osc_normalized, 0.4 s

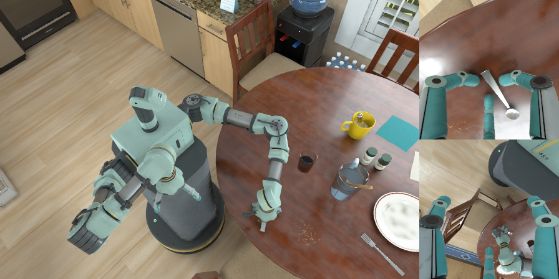R 310 -123 1273, 0 0 -100, 0 100 0, 142, tips 0 -82 147, 71 41 147, -71 41 147. L 537 118 922, 0 0 -100, -100 0 0, 38, tips 0 27 133, 23 -14 133, -23 -13 132. Camera 720 -264 2221, -42 33 -84, 71 70 -8

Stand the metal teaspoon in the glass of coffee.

[-0.002, -0.001, 0.000, 0.000, 0.000, 0.000, -1.00, 0.000, 0.000, 0.000, 0.000, 0.000, 0.000, 0.000, 0.000, 0.000, 0.000, -0.001, -0.003, 0.000, 0.000, 0.000, 0.46, 0.000, 0.000, 0.000, 0.000, 0.000, 0.000, 0.000, 0.000, 0.000]
